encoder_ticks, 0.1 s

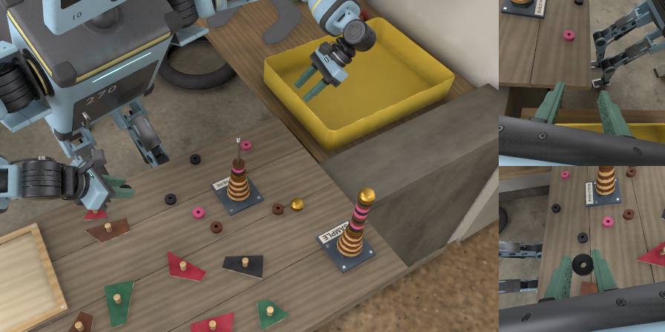R joints 144 70 -109 124 -52 53 -44, 423 -180 152, 4 70 -71, 100 -5 0, 28. L joints 142 73 -117 87 140 -93 80, 443 389 116, -27 -65 -71, -93 37 1, 48. Torso joints 356. Base. Camera 1081 -413 1033, -46 43 -78, 67 74 1
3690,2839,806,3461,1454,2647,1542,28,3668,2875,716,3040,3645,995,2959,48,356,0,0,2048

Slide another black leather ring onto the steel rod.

3685,2732,840,3397,1474,2630,1574,19,3669,2876,716,3040,3645,994,2959,48,356,0,0,2048
